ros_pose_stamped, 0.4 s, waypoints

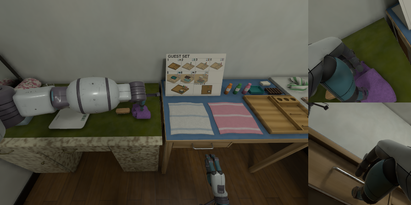R 468 -312 659, 97 1 -23, 23 -1 97, 26, tips 22 34 153, 30 81 155, 6 81 155. L 752 84 820, 3 0 -100, -97 -23 -3, 40, tips 21 -28 153, 30 -88 154, 6 -88 154. Base. Head 0 46. Camera 215 0 1398, 70 0 -72, 0 -100 0
right_pose: {position: {x: 0.4685, y: -0.3115, z: 0.6590}, orientation: {x: 0.553, y: 0.556, z: 0.443, w: 0.434}}
right_gripper: {position: 0.0260}
right_thumb: {thumb_x: 0.0215, thumb_y: 0.0345, thumb_z: 0.1535}
right_index: {index_x: 0.0300, index_y: 0.0807, index_z: 0.1548}
right_middle: {middle_x: 0.0058, middle_y: 0.0809, middle_z: 0.1548}
left_pose: {position: {x: 0.7525, y: 0.0842, z: 0.8197}, orientation: {x: -0.785, y: 0.619, z: -0.010, w: 0.008}}
left_gripper: {position: 0.0401}
left_thumb: {thumb_x: 0.0212, thumb_y: -0.0278, thumb_z: 0.1531}
left_index: {index_x: 0.0301, index_y: -0.0884, index_z: 0.1544}
left_middle: {middle_x: 0.0059, middle_y: -0.0884, middle_z: 0.1544}
base: {forward: 0.0000, left: 0.0000, turn_left: 0.000}
head: {pan: -0.002, tilt: 0.800}

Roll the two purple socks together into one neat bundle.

right_pose: {position: {x: 0.4685, y: -0.3114, z: 0.6589}, orientation: {x: 0.554, y: 0.556, z: 0.443, w: 0.434}}
right_gripper: {position: 0.0257}
right_thumb: {thumb_x: 0.0217, thumb_y: 0.0349, thumb_z: 0.1528}
right_index: {index_x: 0.0300, index_y: 0.0801, index_z: 0.1545}
left_pose: {position: {x: 0.7269, y: 0.0736, z: 0.8259}, orientation: {x: -0.743, y: 0.668, z: -0.031, w: 0.034}}
left_gripper: {position: 0.0404}
left_thumb: {thumb_x: 0.0211, thumb_y: -0.0282, thumb_z: 0.1531}
left_middle: {middle_x: 0.0060, middle_y: -0.0884, middle_z: 0.1544}
